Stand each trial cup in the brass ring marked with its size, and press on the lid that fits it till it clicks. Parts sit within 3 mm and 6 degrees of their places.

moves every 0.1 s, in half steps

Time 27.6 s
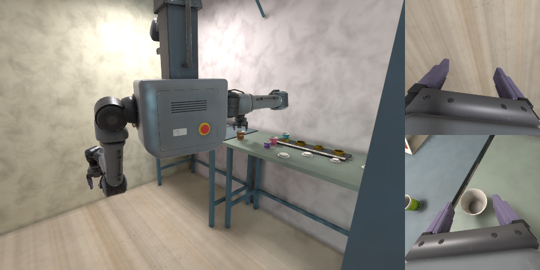C516 R575601638521570569596500472081e602533529 L349657526502600509596496526094e402612453

R506536521
R506536524
R506528519500500500497
R504516510
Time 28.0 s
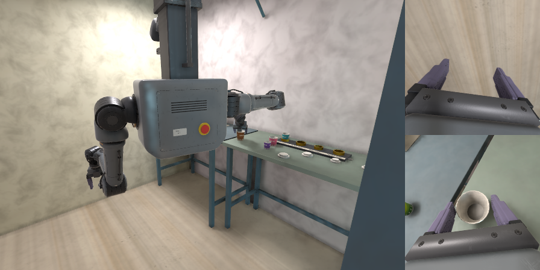C516 R576608643521570569596500472075e599533534 L349657526502600509596496526094e402612453

R501508504500500500497
hold
R500500500500500500497
hold
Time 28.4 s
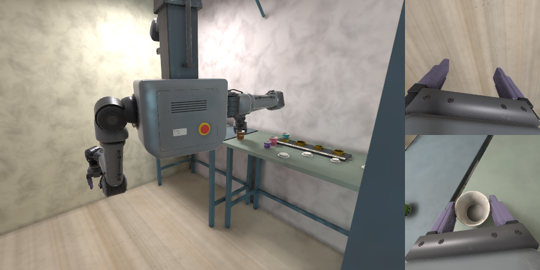C516 R576609643521570569596500472069e598533534 L349657526502600509596496526094e402612453

R500500500500500500497
hold
R500500500500500500497
hold
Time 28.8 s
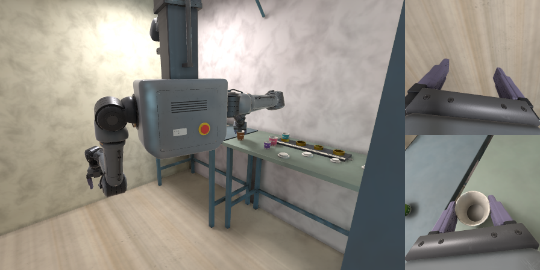C516 R576609643521570569596500472064e598533534 L349657526502600509596496526094e402612453

hold
R500498500500500500497
hold
hold
